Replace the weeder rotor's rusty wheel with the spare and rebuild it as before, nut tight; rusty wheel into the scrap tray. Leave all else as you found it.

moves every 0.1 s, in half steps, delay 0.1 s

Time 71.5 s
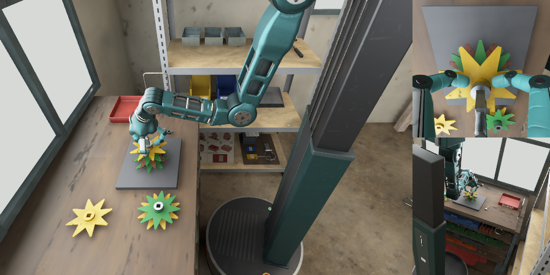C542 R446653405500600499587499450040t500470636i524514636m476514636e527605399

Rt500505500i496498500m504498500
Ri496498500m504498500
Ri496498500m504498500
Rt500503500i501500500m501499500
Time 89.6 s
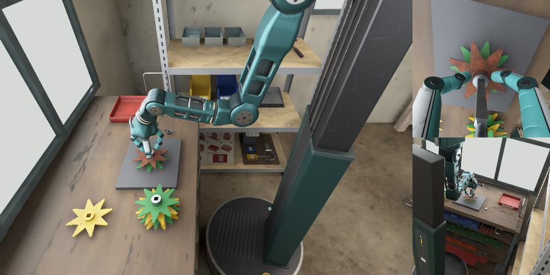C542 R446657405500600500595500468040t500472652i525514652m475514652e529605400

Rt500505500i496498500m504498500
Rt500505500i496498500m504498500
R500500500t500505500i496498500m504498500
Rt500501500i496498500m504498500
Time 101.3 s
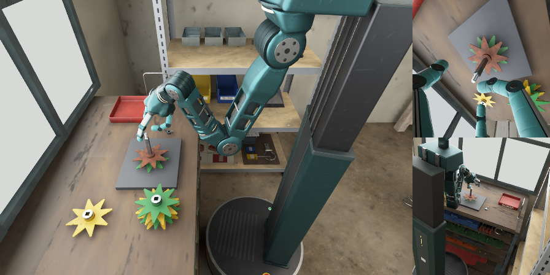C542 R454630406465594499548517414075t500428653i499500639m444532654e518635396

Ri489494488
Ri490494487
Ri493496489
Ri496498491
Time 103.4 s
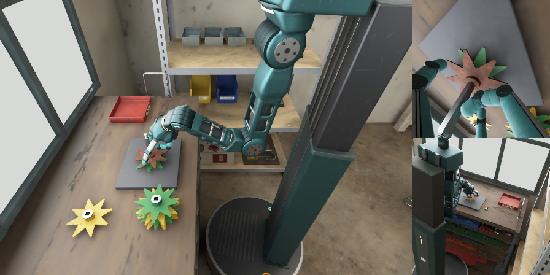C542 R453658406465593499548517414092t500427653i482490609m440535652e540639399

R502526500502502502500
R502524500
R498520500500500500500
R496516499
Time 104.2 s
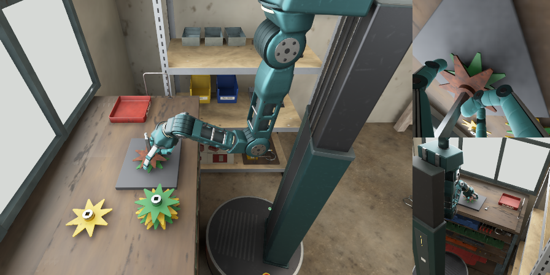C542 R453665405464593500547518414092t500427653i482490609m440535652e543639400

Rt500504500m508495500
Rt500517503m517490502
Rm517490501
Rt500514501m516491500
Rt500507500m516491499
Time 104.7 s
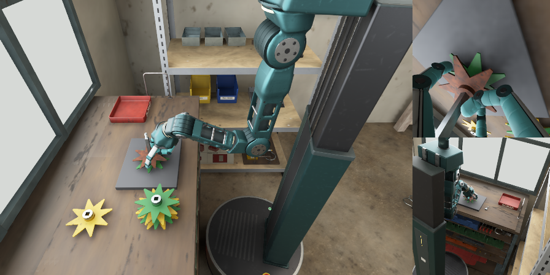C542 R453665405464593500547518414079t500436654i482490609m450529653e543639400

Rt500505499m516491498
Rt500503499m516491498
Rm516491497
Rm516491497
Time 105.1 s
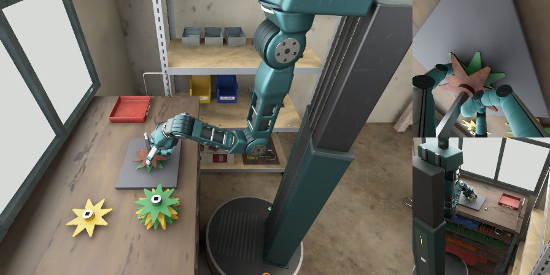C542 R453665405464593500547518414067t500444655i482490609m458524654e543639400

hold
Rt500505500
hold
hold
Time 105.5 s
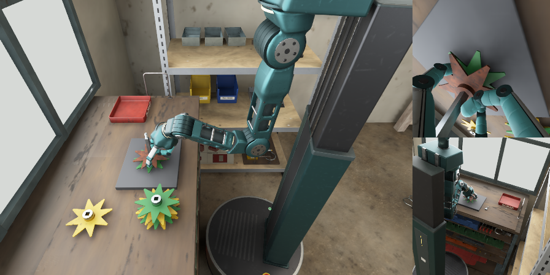C542 R453665405464593500548518414066t500443654i482490609m460523654e543639400

R503492505
R503482505
R501466504
R503452505
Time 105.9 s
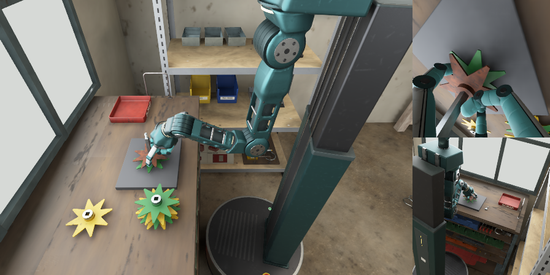C542 R453664405465594500548518414066t500443654i482490609m460523654e542639399

R503434507
R503422507
R503414505
R503414505
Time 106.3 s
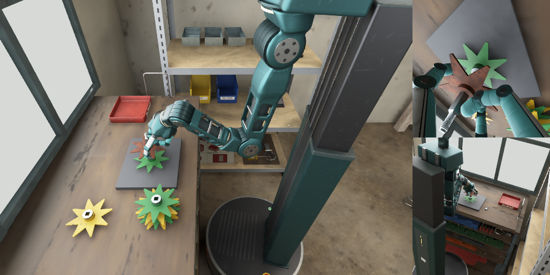C542 R453653405465594500548518414066t500443654i482490609m460523654e536639399

R503416507
R503424507
R501442504
R501464504
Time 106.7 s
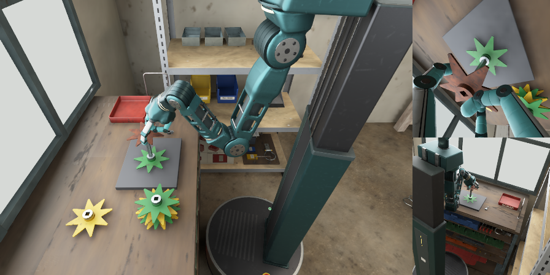C542 R453635405464593500548518414065t500442654i482490609m463522653e525636397

R500480500t500508500m509494498
Rm508495498
Rm508495498
hold
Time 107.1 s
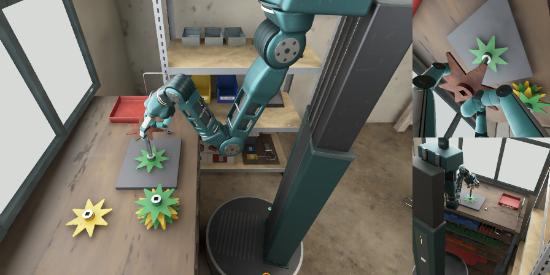C542 R453632405464593500547518414065t500441654i482490609m464521653e520635396

R500498502
R496498511
R490498525500502502500
R478500545500506502500
R466500565500510500500
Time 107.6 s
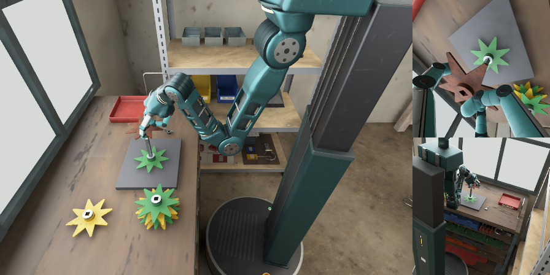C542 R452632408464593500547518413065t500441654i482490609m463521653e519635397

R457498582500510500500
R453498593502510500500
R452502597502512502500
R453506595502512502500
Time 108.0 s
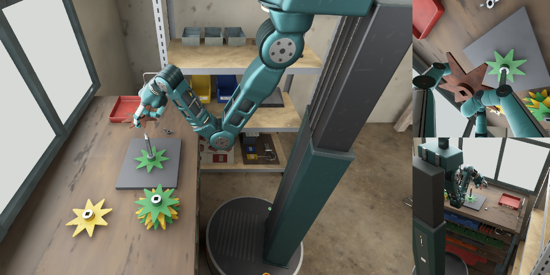C542 R444632424465593502541518410065t500441654i482490609m463521653e513633403

R453512593500512502500
R453516593502512502500
R453524593502512502500
R453530591502510500500
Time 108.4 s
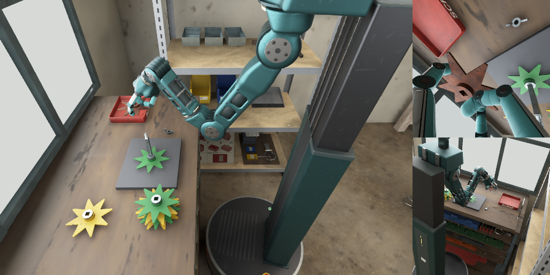C542 R434635444465593505533518407065t500441654i482490609m463521653e507629411

R454534589502510500500
R454538587502510502500
R457544584502510502500
R457548582502510502500
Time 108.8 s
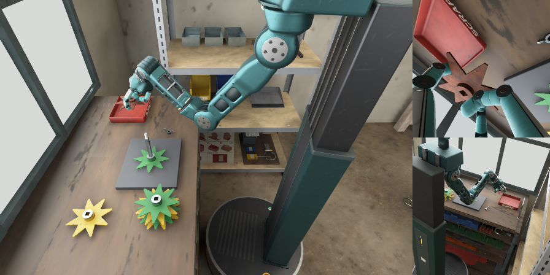C542 R425642463465594508526518405065t500441654i482490609m463521653e502625419

R457552582502510502500
R459552580502510502500
R460548574502510502500
R464542565502508502500
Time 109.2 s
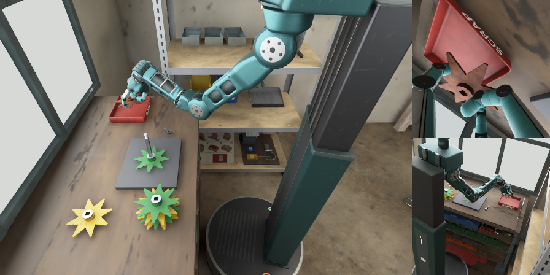C542 R417653480466593510520517403065t500441654i482490609m463521653e496618427

R473530546502506502500
R485518528502504500500
hold
R498500502
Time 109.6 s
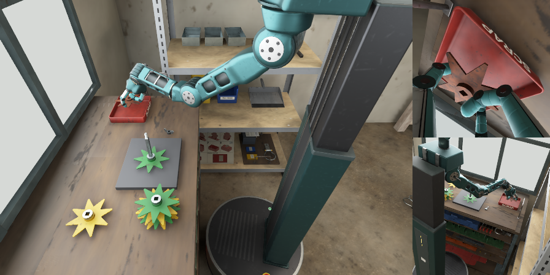C542 R411660491466593511515517403065t500441654i482490609m463521653e490609433

hold
hold
R501510496
R501526492
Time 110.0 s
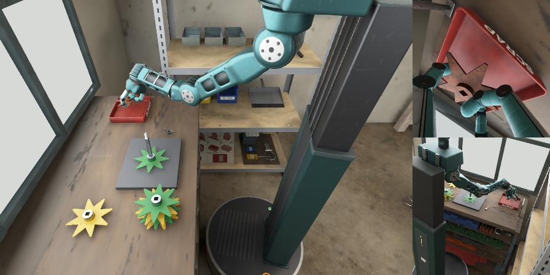C542 R411660491466593512515518403065t500441654i482490609m463521653e490609434

R501542492
R501550496
R500542498
R500526500
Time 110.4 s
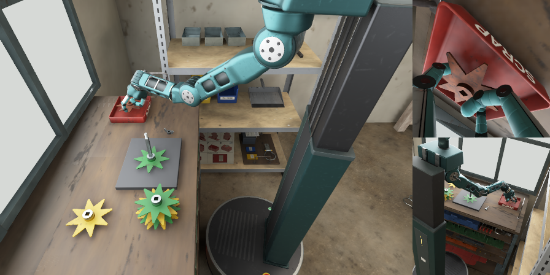C542 R411668490466593512515518403065t500441654i482490609m463521653e490609433

R500510500
hold
hold
Rt500491497m484509500
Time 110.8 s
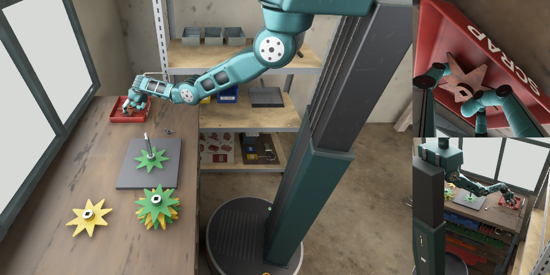C542 R411672490466593512515518403065t500441654i482490609m463521653e489608433

Rt500490496
Rm484510500
R498500500m484509498
Rm495503499
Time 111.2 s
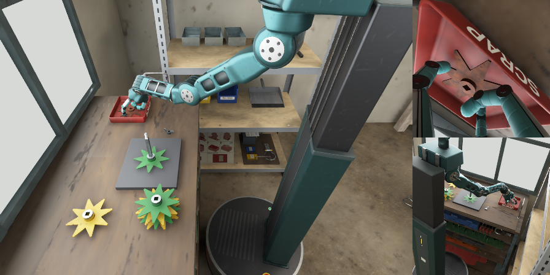C542 R411672490466593512515518403081t500432651i482490609m450529653e489608433

R500500500m501499500
Rm505497500
hold
Rm502499500
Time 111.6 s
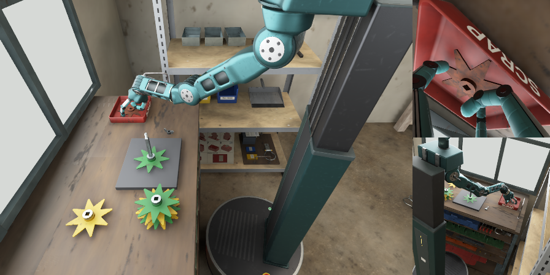C542 R411672490466593512515518403085t500431650i482490609m446531652e489608433

Rm501499500
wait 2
R500492500
R500480500
R500462500
R500446500
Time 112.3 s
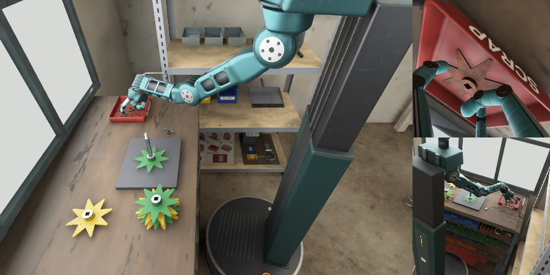C542 R411670490466593512515518403084t500431650i482490609m448530652e490609433

R500438500
R500440500
R500454500
R500470500
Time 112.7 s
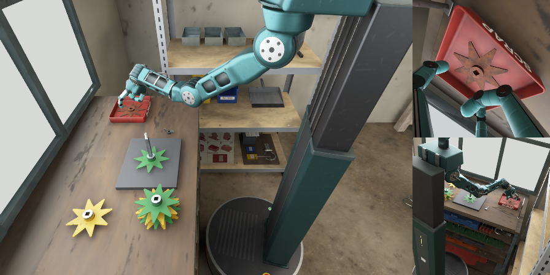C542 R411658490466593512515518403084t500431650i482490609m448530652e490610433

hold
R500496500
hold
hold
Rt500499500i502501505m499500500
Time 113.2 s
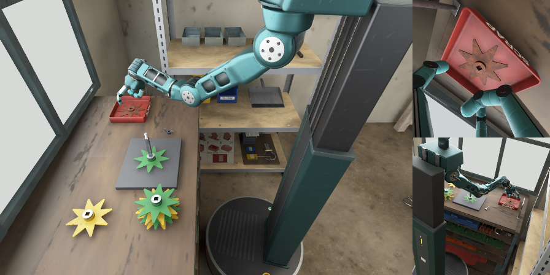C542 R411654490466593512515518403084t500431650i482490609m448530652e490609433

Rt500495502i516510528m494503502
Rt500490503i551529547m487508502
Rt500487502i575544541m482510500
Rt500490501i575543519m485509499
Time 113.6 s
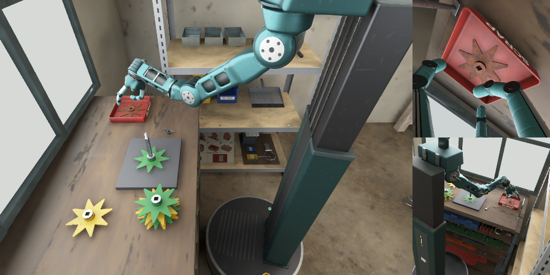C542 R411654490466593512515518403087t500424652i507504645m439535654e490609433

Ri549528500m491505498
Ri526515494
hold
hold
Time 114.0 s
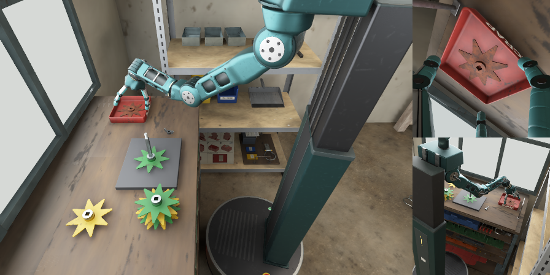C542 R411654490466593512515518403148t500416653i570540654m427542652e490609433

R498486500t500510499i496498499m505497500
R499472496t500513499i490494499m510494500
R500450480500496498500m510494500
R500440455501492496500t500508500i491495500m510494500
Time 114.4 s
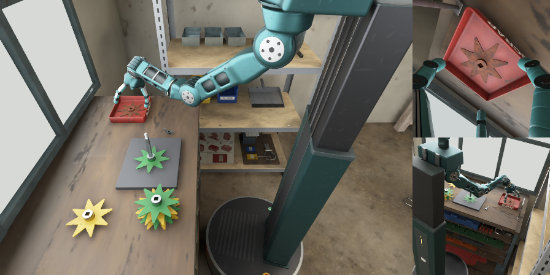C542 R411652490466593512515518403138t500424653i567539653m432539653e490609433

R497450424501486494500t500506500i490494500m510494500
R497476402501480492500t500505500i489494500m510494500
R497492390501478492500t500505500i490494500m510494500
R498498388499478492500t500506500i490494500m510494500
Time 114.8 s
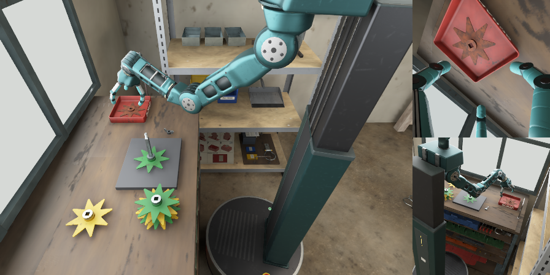C542 R410642473469595510527519405110t500434652i553531652m446531653e490612427

R498500388500478490500t500507500i489494500m510494500
R498500388500478490500t500508500i490494500m510494500
R498502388502478490500t500509500i490494496m510494497
R496500387501478492500t500509500i490494491m510494492
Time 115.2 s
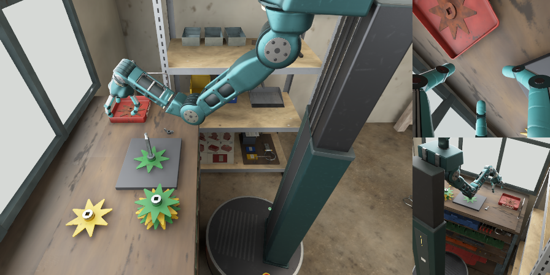C542 R410642450474596506542517411087t500442652i542524652m457525653e491617416

R496500387499478492500t500509500i492495491m510494489
R496500387499478492500t500510499i495497493m505497493
R498500388502478490500t500512493i497498495m504498494
R498500388502478490500t500512489
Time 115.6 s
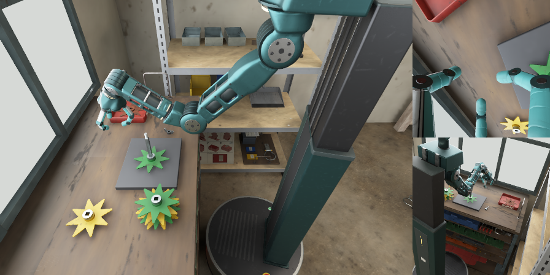C542 R409642426479598503557515419063t500454652i532518643m468518643e490618406

R496500387499478492500t500509494i497498499m503498499
R496500386499478492500t500509499i489494495m510494495
R498500386499478492500t500500499i500500499m499500500
R498500388501478492500t500502497i499500499m501500499
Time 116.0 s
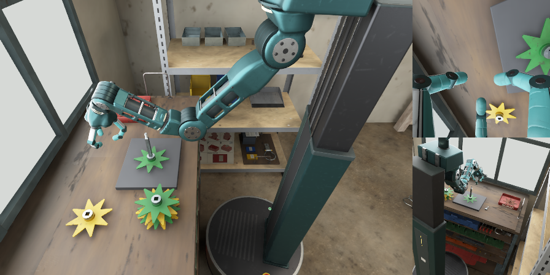C542 R409642402485599501570512429045t500467645i525515639m475515639e489617396

R496500387501478492500t500498497i505503501m495503501
R496500387500478490500t500499497i503502501m497502501
R498500388500478490500
R498500388501478492500
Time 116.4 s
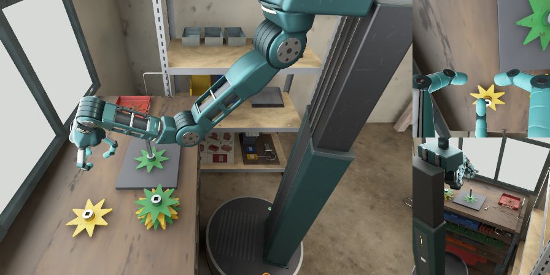C542 R408643379491600500581507441051t500465641i529517639m471517640e486613385

R498506388501478492500
R497516392499478492500
R497540402499480494500
R497564416499484496500
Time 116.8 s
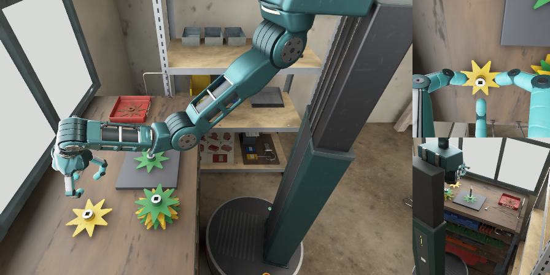C542 R407645356498600500589502455053t500465640i530517640m470517640e483606374

R498580443499490496500
R497582469500494498500
R498566487
R500544498
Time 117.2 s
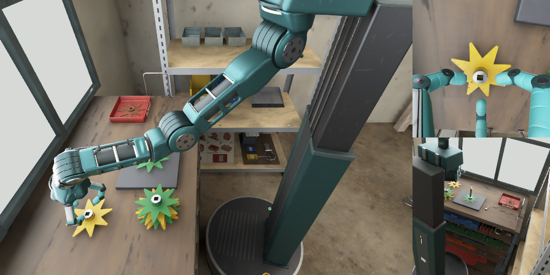C542 R407661345501600501592500461053t500465640i530517640m470517640e482600368

R500520502498500502500
hold
hold
hold
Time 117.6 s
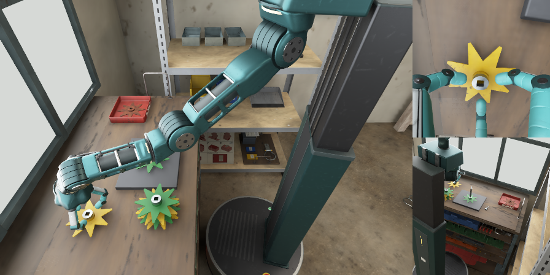C542 R407665345500600500592500461053t500465640i530517640m470517640e482600368

hold
R500516500500496500500t500503498i498499497m502499497
R500532500500492500500t500506497i496498497m504498497
R500534500m504498497
R500524500t500503498i496498499m504498498
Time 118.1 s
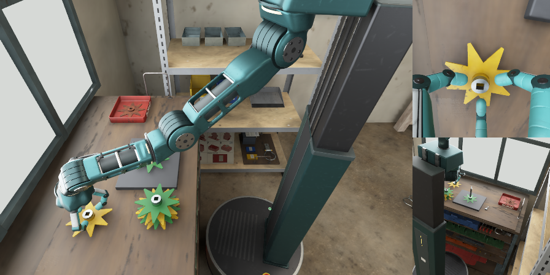C542 R407668345500600500593500464048t500468638i528516638m472516638e482600368

R500514500i495497499m503498499
Rm505497500
Rt500501500i496497500
Rt500504500i496498500m504498500
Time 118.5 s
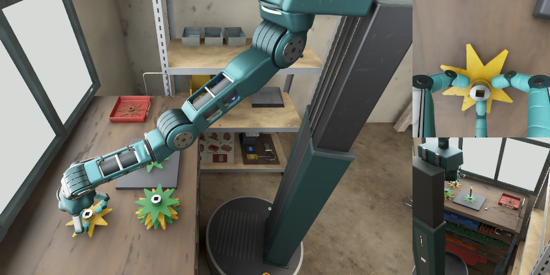C542 R407671345500600500594500465039t500471636i523513636m476514636e481598367

Rt500505500i496498500m504497500
Rt500505500i496498500m504498500
Rt500499500i501500500m504498500
Rt500502499i496498498m503498498
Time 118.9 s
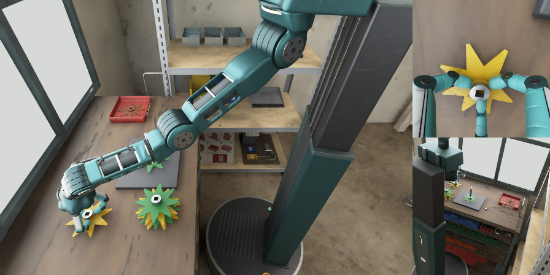C542 R407671345500600500594500465031t500475637i520511637m481511637e481599367

Rt500508495i489493492m511494492
Rt500514492i482489487m516491487
R500498500t500510494i486492491m513493491
R500494500
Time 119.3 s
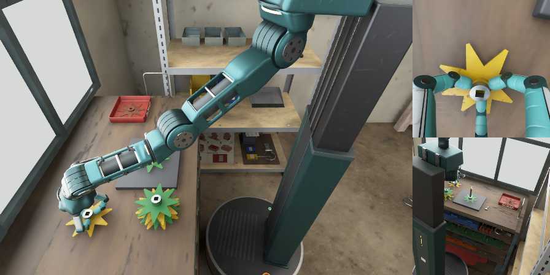C542 R407672345500600500593500465028t500475636i519511636m482510635e481599367

R500480500
R498464500t500510494i485491490m513492491
R500460500t500512493i483490488m515491489
R500464500i483490487m516491488
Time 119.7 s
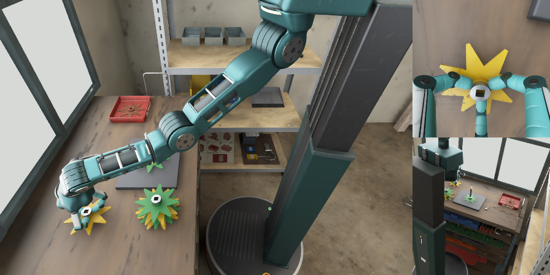C542 R407667345500600500594500465028t500475636i519511636m482510635e482600368

R500478500t500514492i481489485m518490487
R500490500
hold
hold
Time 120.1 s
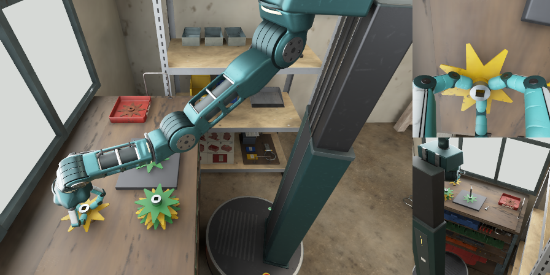C542 R407664345500600500593500465028t500476636i519511636m482510636e483601368

hold
R500490500e500492500
R500478500e500478500
R500462500e500464500
R502450500e500458500
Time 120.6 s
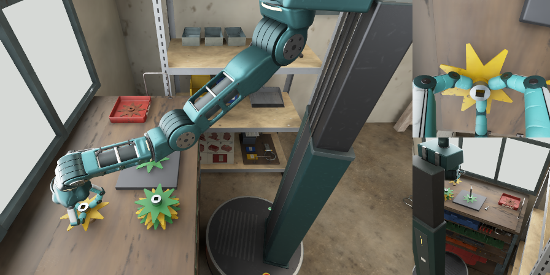C542 R407661345500600500593500465028t500476636i519511636m482510636e483599368

R502440500e500456500
R502444500e500456500
R500452500e500454500
R500456500e498454500
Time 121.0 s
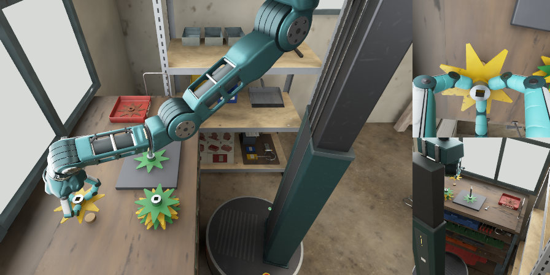C542 R407650345500600500593500465028t500476636i519511636m482510636e483590368

R500454502e500454500
R500452502e500454500
R500454500e500454500
R500454500e500456500
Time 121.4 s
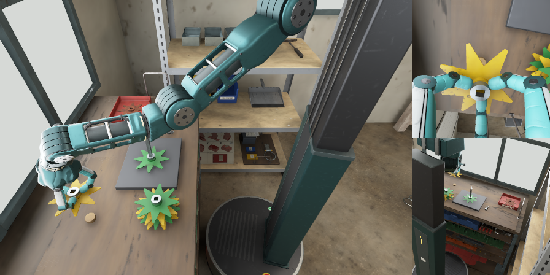C542 R407640345500600500593500465028t500476636i519511636m482510636e483581368

R502456500e500458500
R502460500e500456500
R500472500e498458500
R500486500e498474500
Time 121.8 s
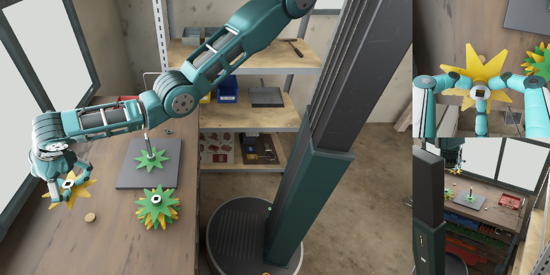C542 R407632345500600500593500465028t500476636i519511636m482510636e483572368

hold
hold
R500496500
hold
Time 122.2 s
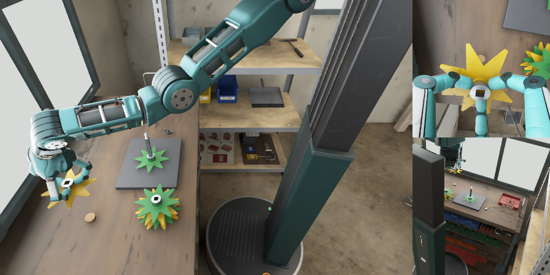C542 R407631345500600500593500464028t500476636i519511636m482510636e482569368

R502496502i481488485
R506498509
R514498523
R529498544i481488485
R543498567i481488485
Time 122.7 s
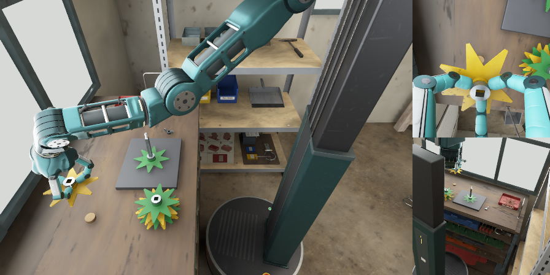C542 R408631347500600500593500465028t500476636i519511636m482510636e484572370

R554498583i481488485
R559498592i481488485
R560498594i481488485
R560498594i481488485
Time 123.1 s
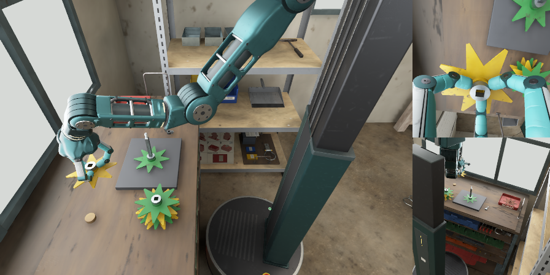C542 R419631363500600500593500464028t500476636i519511636m482510636e496587380

R560498594i481487485
R560498594i481487485
R560500594i481487485
R560500594i481487484
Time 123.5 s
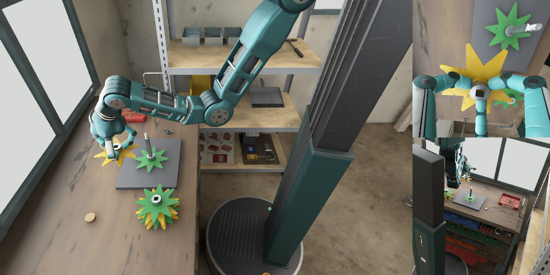C542 R431632382500600500593500464028t500476636i519511636m482510636e508597391

R557498589i481487484
R551498578i481487484
R536498557i481487484
R524500537i481487484
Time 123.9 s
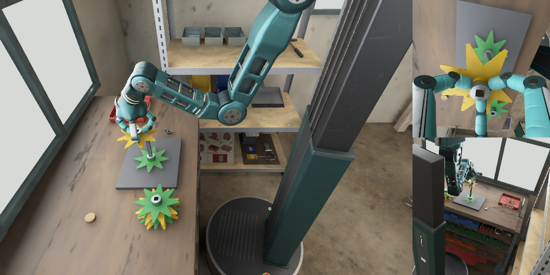C542 R443632400499600500594500465028t500476636i519511636m482510636e520603398

R511498518i481487484
Ri481487484
Ri481487484
Ri481487484
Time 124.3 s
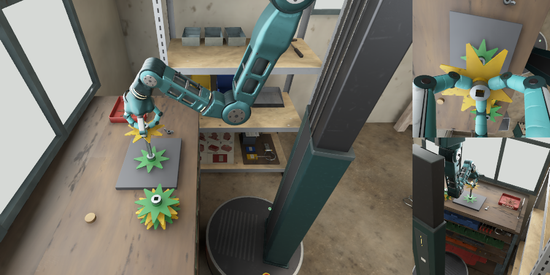C542 R447632406500600500594500465028t500476636i519511636m482510636e523604400

R500500498i481487484
R500506498i481487484
R500514498i481487484
R500520498i481487484
R500524498i481487484
